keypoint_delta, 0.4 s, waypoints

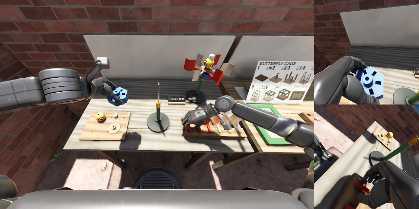R 197 549 287, 1 100 -1, -100 1 1, 34, tips 15 22 124, 21 72 125, 4 71 125, -12 72 122, -28 74 109. L -174 326 328, 41 88 23, 49 0 -87, 75, tips 16 1 125, 21 -89 126, 4 -90 125, -13 -90 122, -28 -87 109. Base. Head 0 50. Camera 613, 0 77 64, 100 0 0

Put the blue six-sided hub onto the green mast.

R501500500495500500504500500t500500500i500499500r500501500l500500500 L599427518493500513508500487t499482501i500512500m500507499r500503500
